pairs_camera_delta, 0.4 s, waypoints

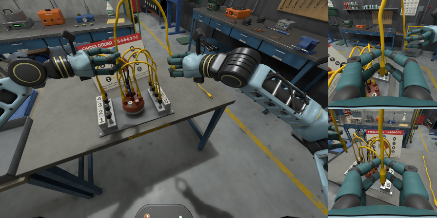R 33 -162 446, -62 -32 72, 76 -49 43, 3, tips 18 -10 130, 19 10 130, -19 13 130, -19 -12 130. L -163 -171 430, 78 -36 51, 61 60 -52, 3, tips 18 11 129, 19 -9 129, -19 -12 130, -19 13 130. Base. Head 0 49. Camera 589, 0 -66 -75

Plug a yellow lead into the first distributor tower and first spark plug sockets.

R: position x=-131 y=+61 z=+70 rotation rx=+8.1 ry=-16.8 rz=-4.8 grip=-3 thumb thumb_x=+0 thumb_y=+18 thumb_z=-9 index index_x=+0 index_y=-26 index_z=-15 middle middle_x=+0 middle_y=-27 middle_z=-15 ring ring_x=+0 ring_y=+28 ring_z=-16 | L: position x=-94 y=+102 z=+53 rotation rx=+3.6 ry=-8.6 rz=-14.8 grip=-3 thumb thumb_x=+0 thumb_y=-20 thumb_z=-11 index index_x=+0 index_y=+30 index_z=-20 middle middle_x=+0 middle_y=+34 middle_z=-22 ring ring_x=+0 ring_y=-34 ring_z=-21 | base forward=+0 left=+0 turn_left=+0.0
